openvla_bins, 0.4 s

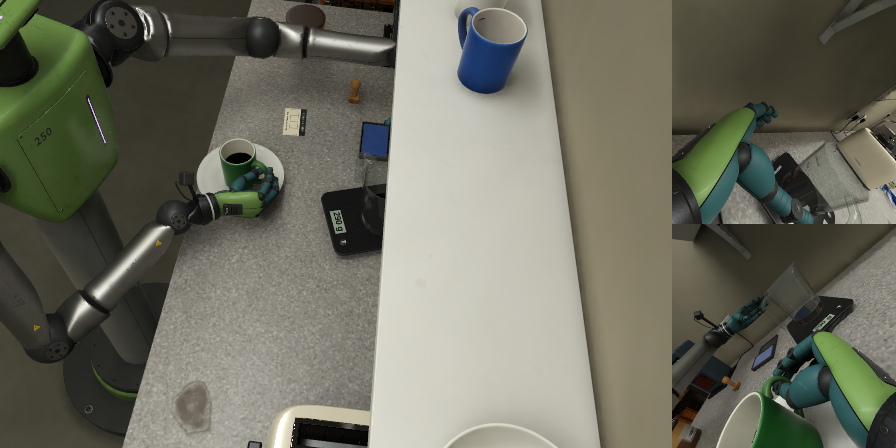R -153 -112 1328, 41 -66 63, 91 38 -19, 3, tips 15 36 124, 22 52 125, 5 56 125, -13 51 121, -28 52 109. L 184 -193 1319, -35 88 -32, -94 -33 12, 96, tips 15 28 114, 21 -121 114, 4 -122 116, -12 -122 112, -28 -117 93. Camera 2040, 6 -55 -83

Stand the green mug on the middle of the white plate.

128 130 131 127 129 127 0 128 128 128 128 128 128 128 128 128 128 128 128 128 128 128 128 128 128 128 128 128 255 128 128 128 128 128 128 128 128 128 128 128 128 128 128 128
